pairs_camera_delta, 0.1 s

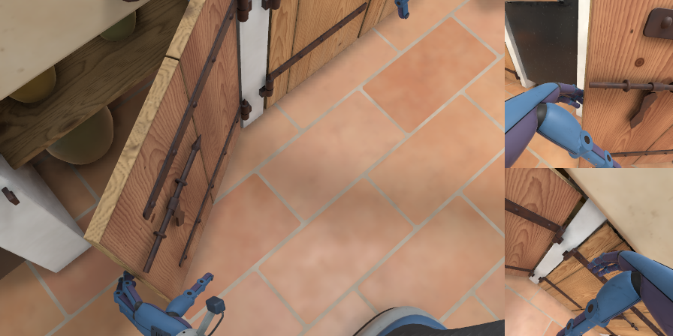R 198 -299 887, 0 34 94, -65 -72 26, 116, tips 15 -27 139, 23 111 142, 6 111 142, -11 111 137. L -148 194 973, 4 -47 88, 100 5 -1, 116, tips 15 27 139, 23 -113 142, 6 -114 142, -10 -111 137. Camera 1427, 0 -34 -94

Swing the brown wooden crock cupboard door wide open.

R: position x=+0 y=+0 z=+0 rotation rx=+0.1 ry=+0.0 rz=+0.0 | L: position x=+48 y=+14 z=-5 rotation rx=-0.1 ry=+3.4 rz=+9.4 thumb thumb_x=+0 thumb_y=-5 thumb_z=+2 index index_x=+0 index_y=+4 index_z=+1 middle middle_x=+0 middle_y=+4 middle_z=+1 ring ring_x=+0 ring_y=+6 ring_z=+0
